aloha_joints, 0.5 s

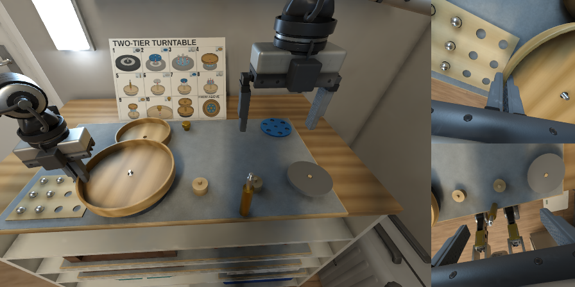R joints 111 37 -86 107 -69 101 -107, 384 -124 238, 0 0 -100, 0 -100 0, 110. L joints 106 64 -111 109 -86 80 -124, 414 298 75, 1 -1 -100, 22 -98 1, 4. Torso joints 391. Base. Camera 124 -4 422, 75 -4 -66, -5 -100 0
[1.842, 1.118, -1.942, 1.910, -1.502, 1.404, -2.159, 0.03, 1.933, 0.652, -1.494, 1.871, -1.203, 1.760, -1.873, 1.00, 0.391, 0.000, 0.000, 0.000]

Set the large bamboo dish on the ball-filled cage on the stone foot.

[1.834, 1.113, -1.945, 1.909, -1.509, 1.397, -2.154, 0.18, 1.933, 0.652, -1.494, 1.871, -1.203, 1.760, -1.873, 1.00, 0.391, 0.000, 0.000, 0.000]
